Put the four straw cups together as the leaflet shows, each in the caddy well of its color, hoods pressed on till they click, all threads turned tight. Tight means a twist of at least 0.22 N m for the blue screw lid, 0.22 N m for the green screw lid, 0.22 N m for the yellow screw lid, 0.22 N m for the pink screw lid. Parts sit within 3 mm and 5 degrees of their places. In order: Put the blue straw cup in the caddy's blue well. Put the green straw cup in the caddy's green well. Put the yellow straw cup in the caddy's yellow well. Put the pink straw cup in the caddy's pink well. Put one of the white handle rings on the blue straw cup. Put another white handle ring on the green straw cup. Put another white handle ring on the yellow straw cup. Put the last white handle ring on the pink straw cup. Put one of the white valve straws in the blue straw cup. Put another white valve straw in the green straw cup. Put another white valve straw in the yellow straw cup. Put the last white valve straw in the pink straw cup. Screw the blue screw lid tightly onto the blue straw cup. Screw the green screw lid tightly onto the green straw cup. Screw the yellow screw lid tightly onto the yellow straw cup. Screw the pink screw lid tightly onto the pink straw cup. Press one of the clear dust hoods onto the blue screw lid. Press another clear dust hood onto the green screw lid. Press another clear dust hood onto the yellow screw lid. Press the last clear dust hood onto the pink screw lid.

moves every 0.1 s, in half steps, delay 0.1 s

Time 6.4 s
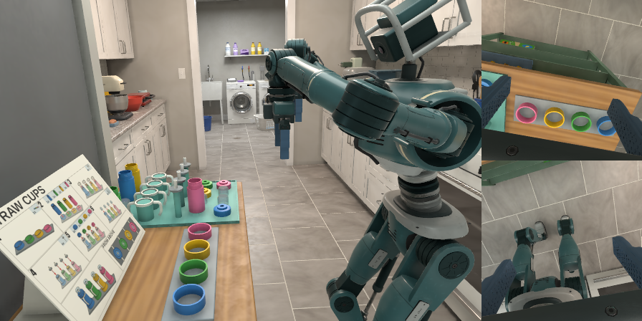C517 R549551522500600500500500600110e570509594 L529559453501600500500500400110e554522384

hold
R500494500 L500494500
R500480500e500482500 L500480500e500482500
R500464500e500464500 L500464500e500464500
R500456500e500456500 L500454500e500454500
R500458500e500458500 L500458500e500458500
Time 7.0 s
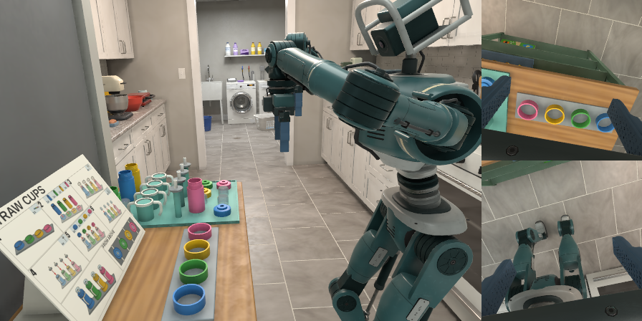C517 R549545522499600500500500600110e570505594 L529554453501600500500500400110e554518384

R500466500e499460501 L500466500e499462499
R500482500 L500484500e500480497
hold
hold
hold
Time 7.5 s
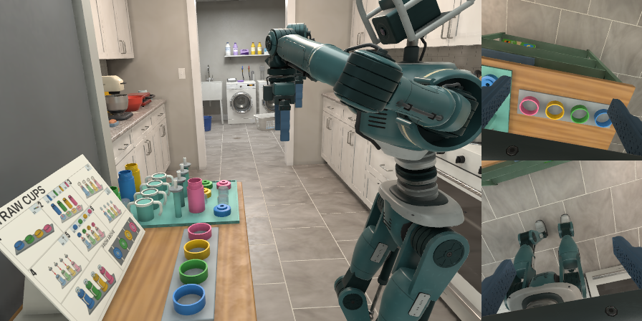C517 R549540522500600500500500600110e570498594 L529548453501600500500500400110e554511384

hold
hold
B502498499
B505495495
B509490491
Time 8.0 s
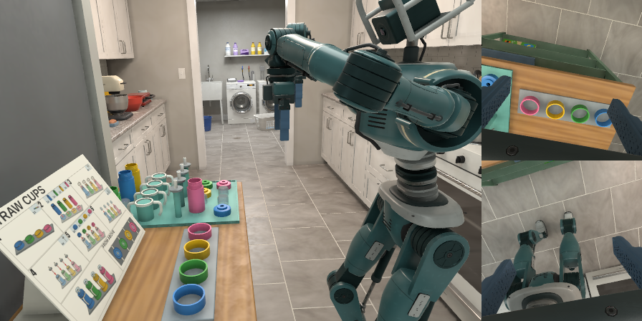C517 R549539522499600500500500600110e570498594 L529548453501600500500500400110e554511384

B513485487
B517480484
B520477481
B523473478
B525470475
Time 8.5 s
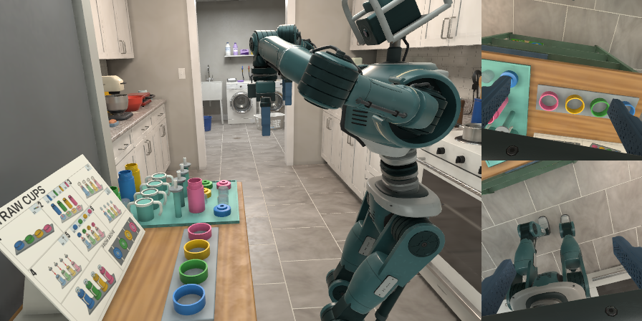C517 R543539537499600500506500600110e568498606 L519548469501600500494500400110e541511396

B528467472
B530465470
B532463468
B533461467
B533461467
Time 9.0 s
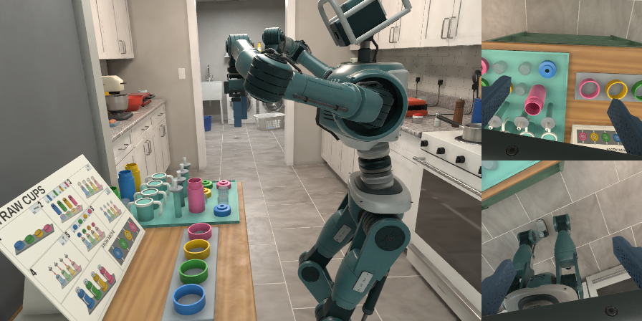C517 R535539562499600500515500599110e567498629 L504548496501600500484500401110e518511424

B533461467
B532462468
B532462469
B530464470
B529466471
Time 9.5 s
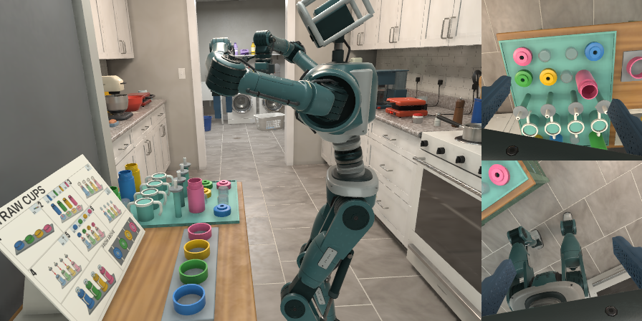C517 R527540597499600500528500596110e568498657 L489548536501600500472500404110e495511459

B526470474
B523473477
B520476480
B517480483
B514485487
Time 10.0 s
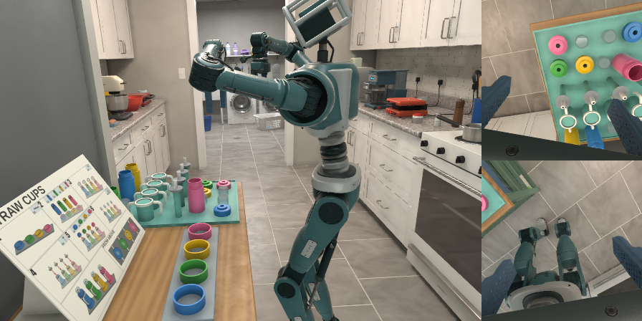C517 R525540621499600500537501593110e572498678 L481548564501600500463500407110e480511488

B510489490
B506493494
hold
hold
hold
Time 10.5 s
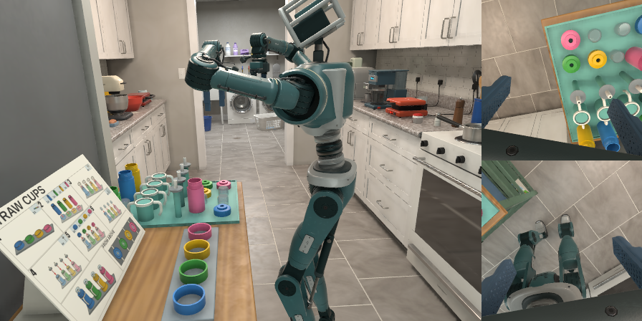C517 R525540628499600500539501592110e573498685 L480548572501600500461500408110e475511499

hold
hold
L481510494499478499462
L458522484498454496500
L439532477500436494500
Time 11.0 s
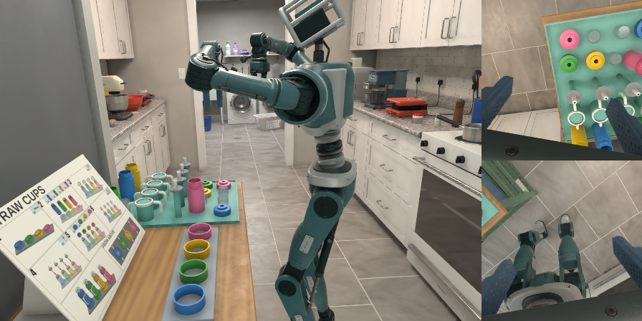C517 R525539627499600500539501592110e573498685 L477549570501600499471500404102e476511498

L428538475501424493500
L425540475502418491500
L424542474502416491500e502516480
L424540474503416494500
L424540474503416494500
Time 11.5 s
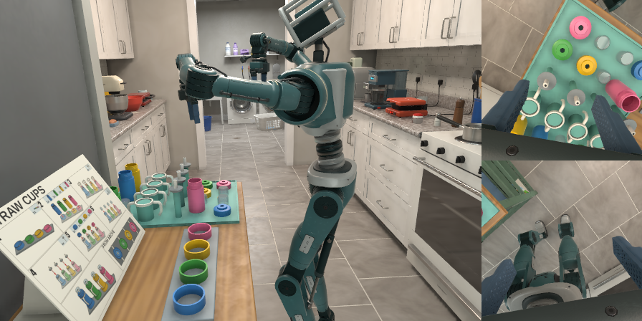C517 R525540627499600500539500592110e573498685 L458559564508600504542500409072e476517492

L424540477505418494500
L421540477507418495500
L420540476508418497500
L421540477507418498500
L420540476508416500500e501512493
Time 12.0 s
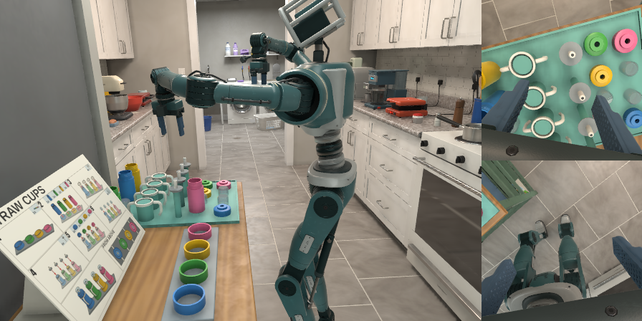C517 R525539627499600500539500592110e573498685 L437570558506599515593500464072e476522488

L420538476507418501500
L418538474509418502500
L420542476509418502500
L418542474507416504500
L418542474507416507500
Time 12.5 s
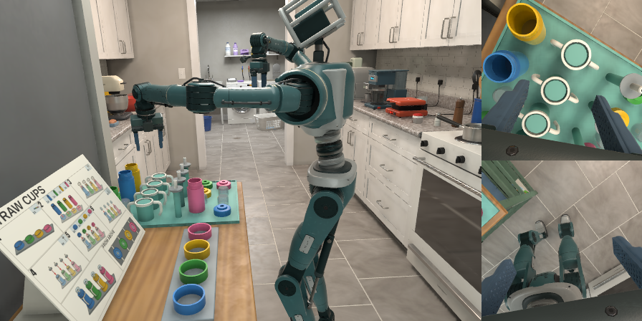C517 R525539627499600500539500592110e573498685 L417580552493597522595499532072e475527488

L418544474506418508500
L419546473505420507500
L435544476505436507500
L452538484502454507500
L477522493502476504500
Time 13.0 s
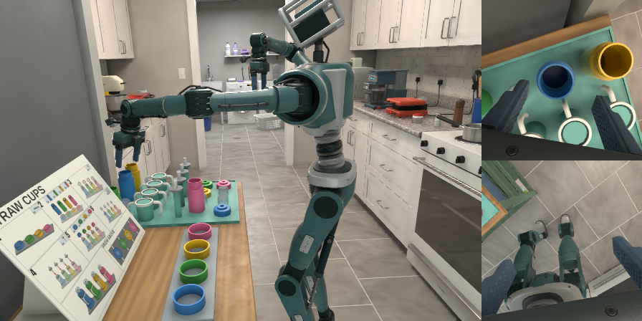C517 R525540627499600500539500592110e573498685 L396592545475596515549499587072e473532496

L493508499500492503500
hold
hold
L497520506
L495542509501500499500
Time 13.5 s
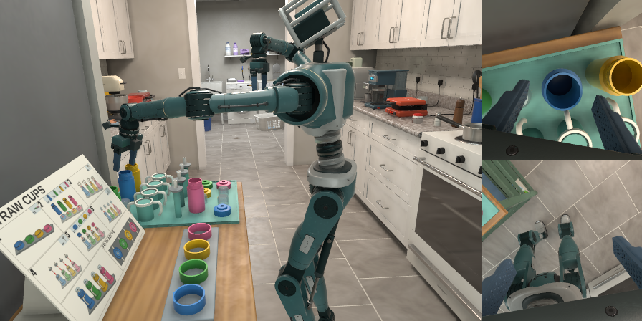C517 R525539627499600500539500592110e573498685 L393595544471595513539500592072e472534498

L496560507
L499560504
L501550501
L500534500
L500518500
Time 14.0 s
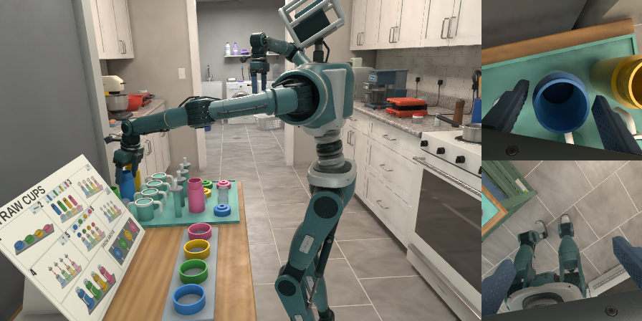C517 R525539627499600500539500592110e573498685 L392609545472595513539499592072e472540502

hold
hold
hold
hold
L500500500500500500470
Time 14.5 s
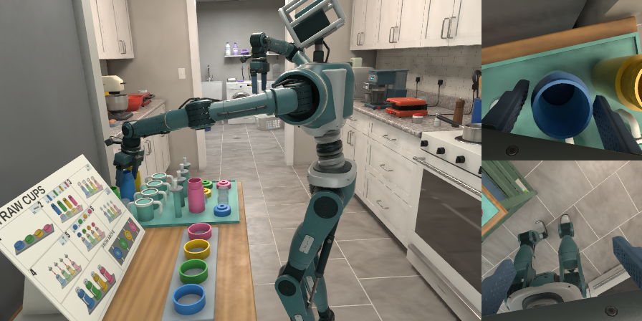C517 R525539627499600500539500592110e573498685 L392610545472595513539499592072e472542502

hold
hold
hold
hold
hold
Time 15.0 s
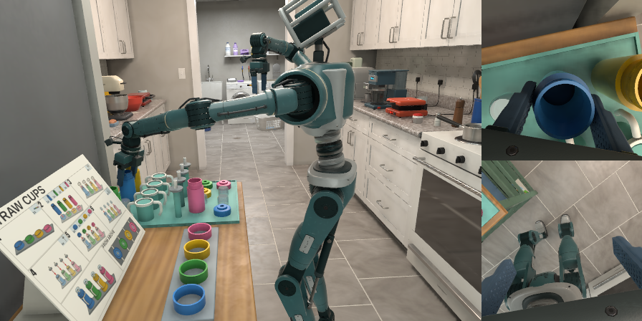C517 R525539627499600500539500592110e573498685 L392610545472595513539499592058e472542502

hold
hold
L500470500
L500438497
L502410491e502448474
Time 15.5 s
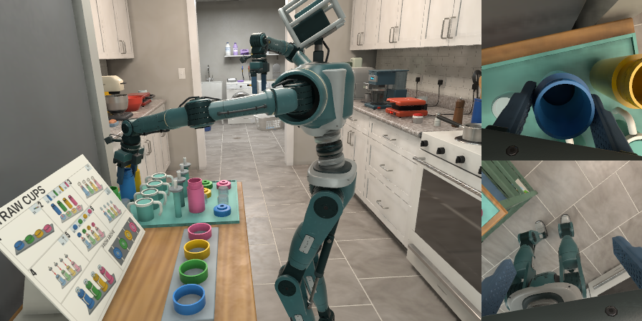C517 R525540627499600500539500592110e573498685 L392606545472595513539499592058e472541502

L510402482
L522408461500500500500
L532426440
L541448422
L545468411
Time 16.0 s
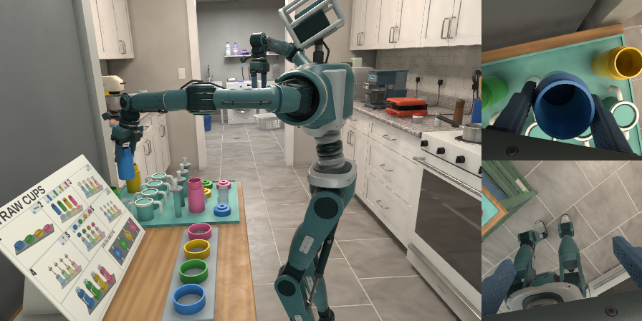C517 R525539627499600500539500592110e573498685 L398584535471595513539499592058e475528488

L551486405500500500500
L551498405
L550508403
L551512405
L549512407
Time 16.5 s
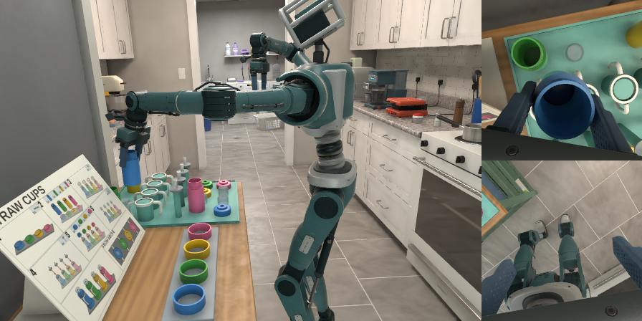C517 R525539627499600500539501592110e573498685 L410582512471595513539499592058e489528464

L549512407
L551514405
L551514405
L552514404
L551514405
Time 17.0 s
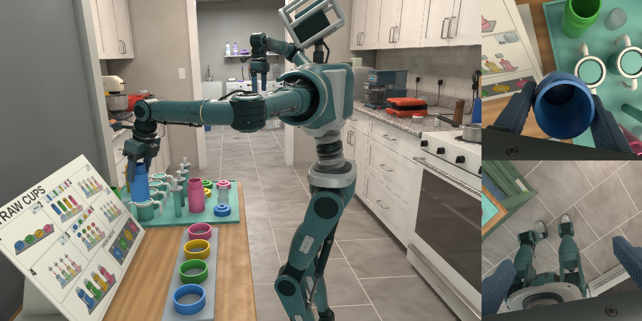C517 R525539627499600500539500592110e573498685 L424586484471595513539499592058e507532448

L551514405
L551514405
L552514407
L552514407
L552514404e560514487
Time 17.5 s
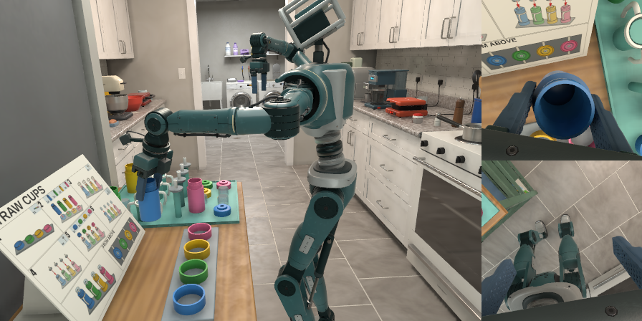C517 R525539627499600500539500592110e573498685 L438589459471595513539499592058e526535439

L551512405e555518490
L551514408
L552516407
L551514405
L552514407e534510498
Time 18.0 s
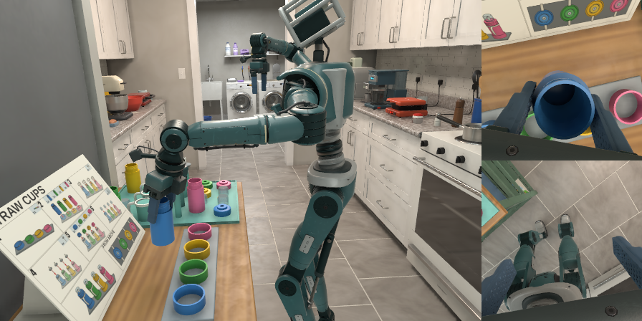C517 R525540627499600500539500592110e573498685 L451593434471595514539499592058e541538437

L552514407e525510499
L552514407e517510499
L551516408e508510500
L548520411500500500500
L542522424
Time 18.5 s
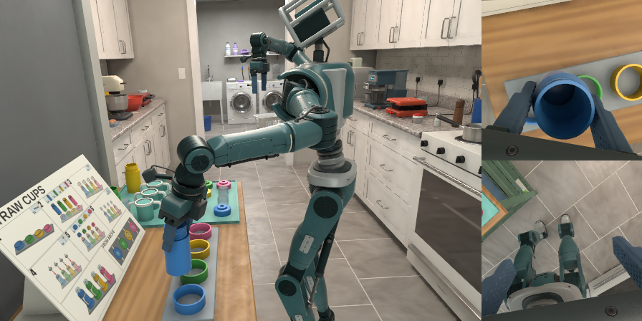C517 R525539627499600500539500592110e573498685 L465597409470595514539499592058e547541437

L531520445
L516512471499500499500
L505504491
hold
hold
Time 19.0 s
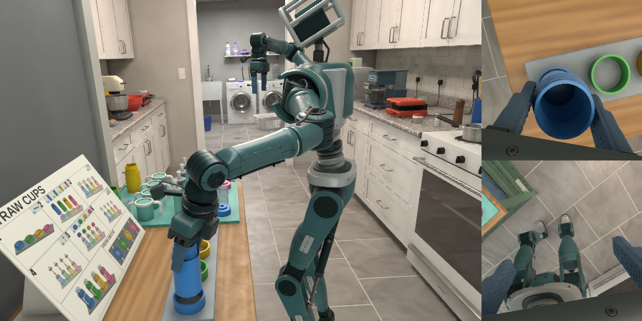C517 R525540627499600500539500592110e573498685 L470601399471595513539499592058e546541437

L499506499
L499512499
L497520500
L499526499
L499530499
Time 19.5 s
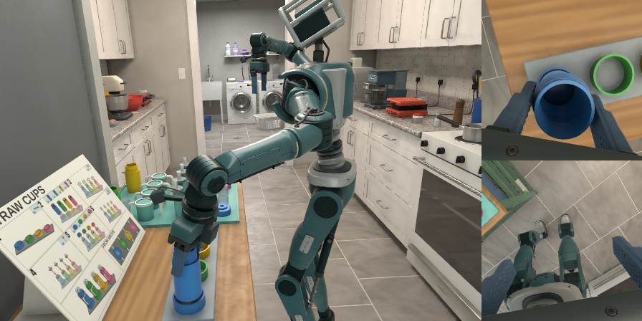C517 R525539627499600500539500592110e573498685 L470604398471595513539499592058e545542437

L500528500
L500522500
L500514500
L500508500
hold
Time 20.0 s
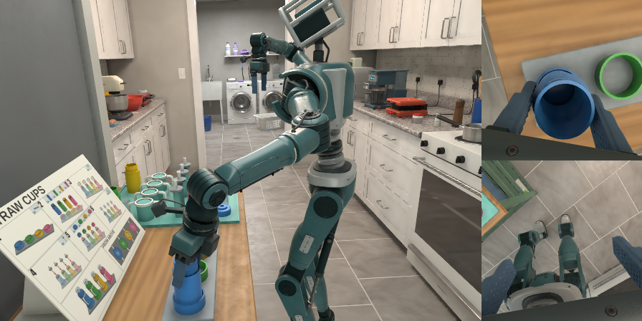C517 R525539627499600500539500592110e573498685 L470610398471595513539499592058e544543437

hold
L500502500500500500515
hold
L500500500
hold
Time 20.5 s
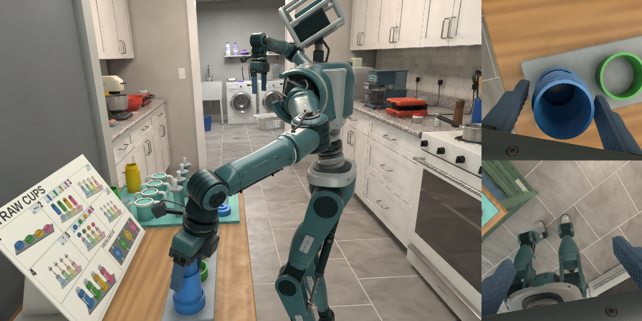C517 R525540627499600500539500592110e573498685 L470610398471595513539499592073e544544437

hold
hold
L500468500e508498500
L500434503
L501410511
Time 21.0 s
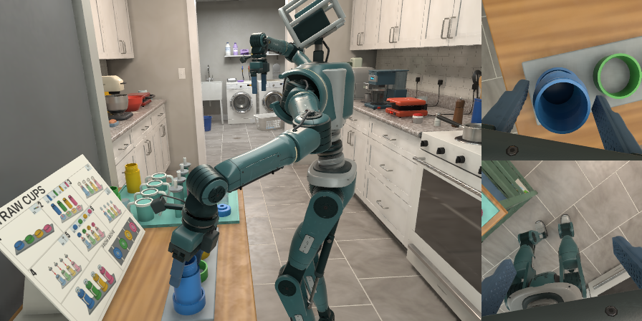C517 R525540627499600500539500592110e573498685 L470606398471595513539499592073e544543437

L500408530500498500500
L499438561500494500500e545490501
L496472594500492500500e550502502
L491492608500492500500e545500503
L487500612500490500500e533496503
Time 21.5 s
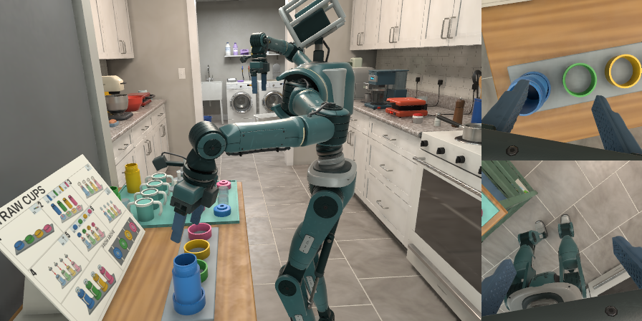C517 R525540627499600500539500592110e573498685 L470590414470595512535500593073e554539437

L481502613501490501500e517498502
L477502612501490501500e500496500
L470502610503490500500e483496498
L464504608501490499500e466494496
L454502604500490500500e450490495
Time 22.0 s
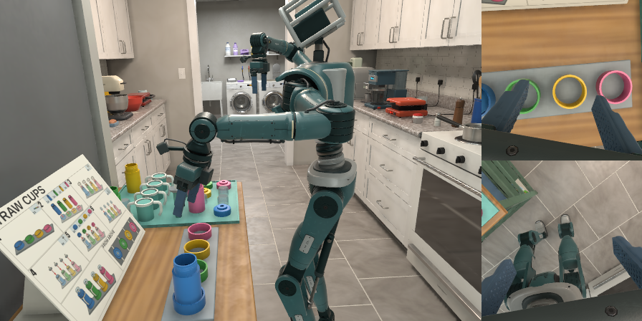C517 R525539627499600500539500592110e573498685 L464590444469595509526499596073e557538437

L450502600500490500500e435492498
L442502596501490501500e424492501
L434502594501490501500e411488506
L428500588501490501500e400488515
L423500584500488500500e395490524
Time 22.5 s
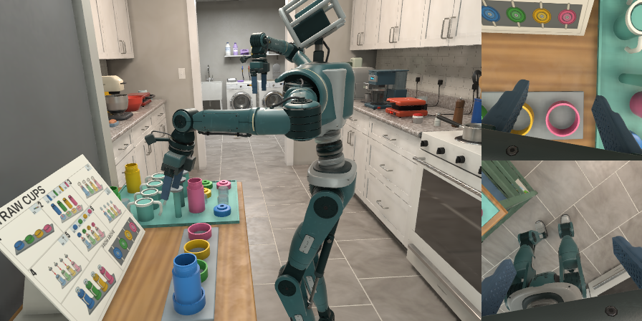C517 R525539627499600500539500592110e573498685 L449591470469595506517499599073e538536437

L417500576500488500500
L413502569500490500500
L408500565501490501500
L408500560501490501500
L403500553500490500500
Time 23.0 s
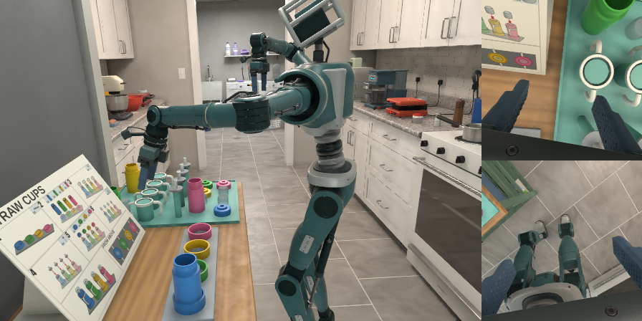C517 R525540627499600500539500592110e573498685 L426591489469595503507499600073e510533446

L400502547500490500500
L397502542500492500500e416492583
L398502535500492500500e425494589
L414508527500494503500e439504579
L436518517500494503500e458510564
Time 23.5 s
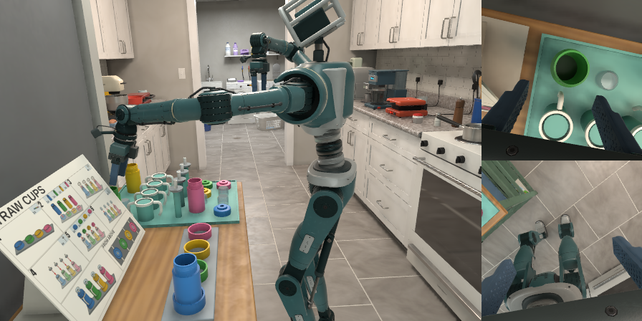C517 R525540627499600500539500592110e573498685 L400592501470595501498499600073e486531467

L465514506
hold
hold
hold
hold
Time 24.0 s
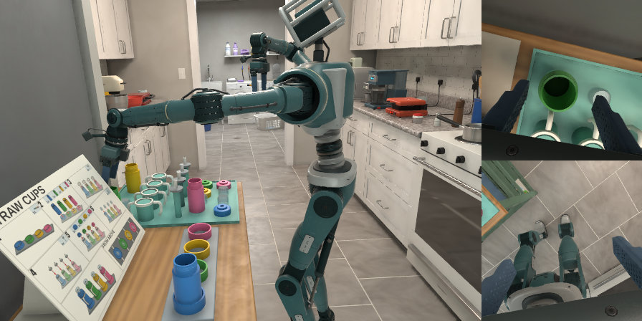C517 R525539627499600500539500592110e573498685 L393594503469595500497499600073e480533476

hold
L500500497
hold
hold
hold
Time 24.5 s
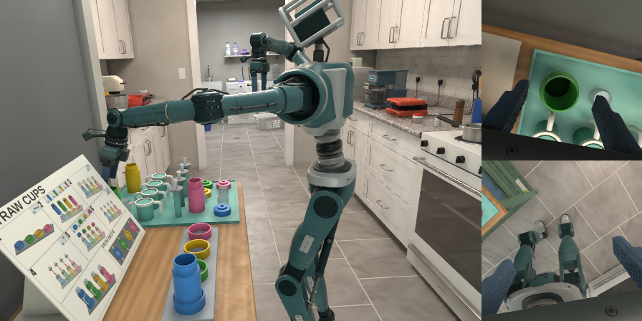C517 R525539627499600500539500592110e573498685 L393594502469595500497499600073e481533476

L500522500
L500544500
L499562501
L499564501
L500552500
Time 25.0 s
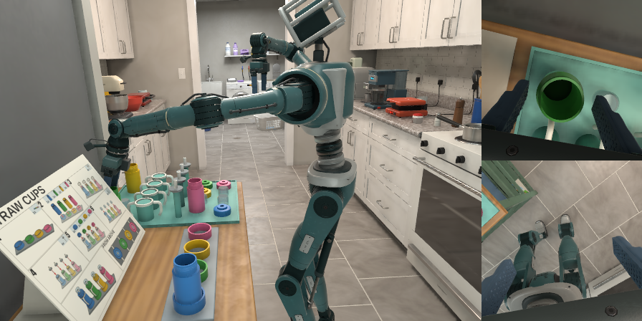C517 R525539627499600500539500592110e573498685 L393604502469595500497499600073e480536477

L500534500
L500518500
hold
hold
hold
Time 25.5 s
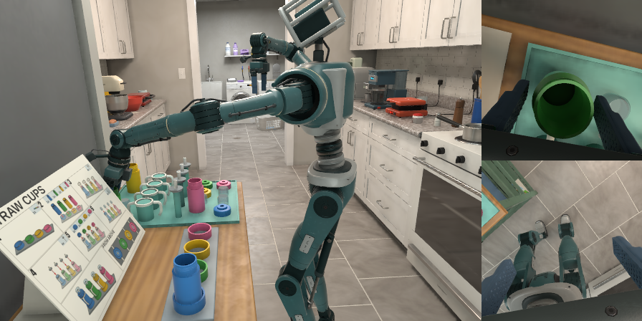C517 R525539627499600500539500592110e573498685 L393610502469595500496499600073e479539479

L500498500499500499469
hold
L500500500
hold
hold
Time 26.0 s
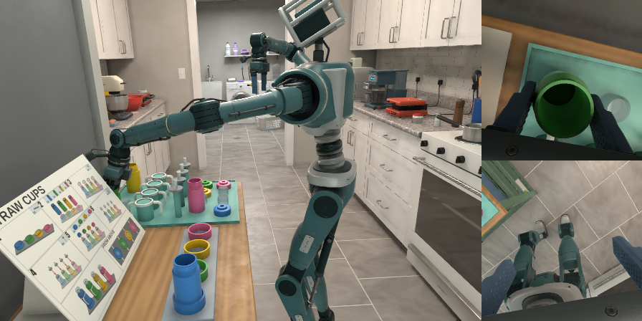C517 R525540627499600500539500592110e573498685 L393610502469595500497499600058e479539479

hold
hold
hold
hold
L500472500
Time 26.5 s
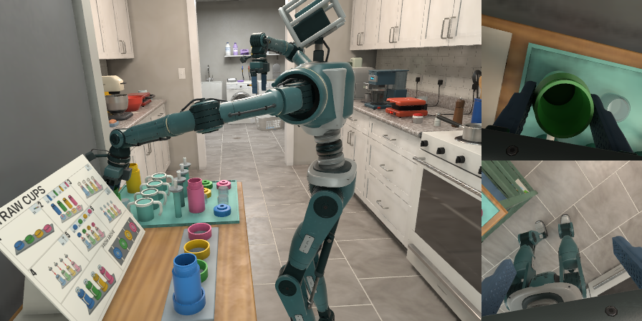C517 R525539627499600500539500592110e573498685 L393610502469595500497499600058e479539479

L501440499
L506412497
L514402494
L533406484
L554422473
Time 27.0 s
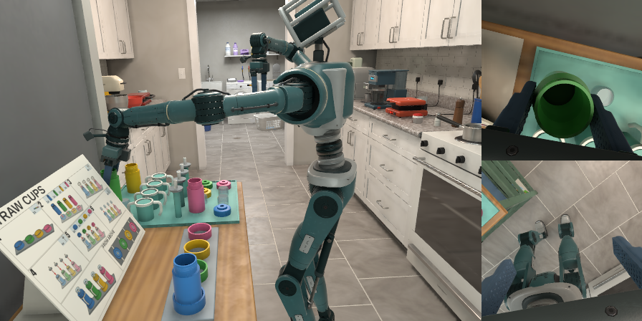C517 R525540627499600500539500592110e573498685 L395591501469595500497499600058e481533475

L573444461
L583466453
L587484446
L588496442
L588508439
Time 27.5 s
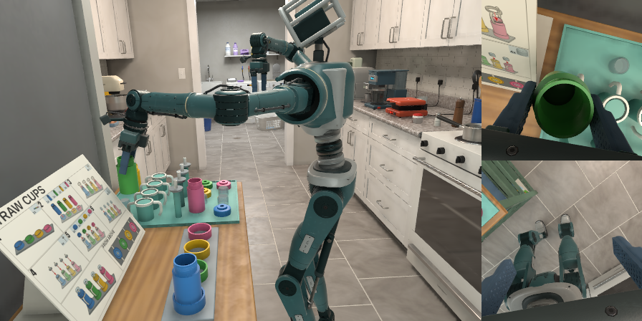C517 R525540627499600500539500592110e573498685 L416580489469595499497500600058e497530456

L583512435
L582516431500500500500
L579518428e596520460
L576516426e591522469
L571516424e591524474
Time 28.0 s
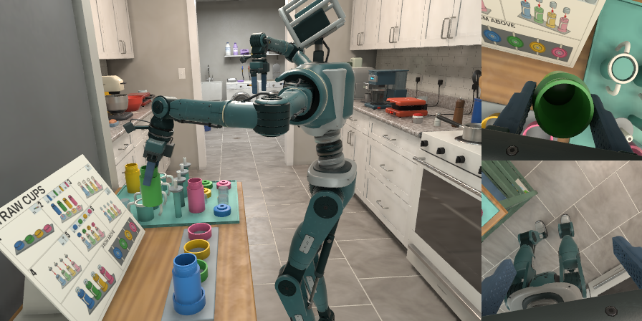C517 R525540627499600500539500592110e573498685 L438584471468595500497499600058e521534441

L568516422
L567518417
L562516416
L559516414e575516498
L557518411e565518502
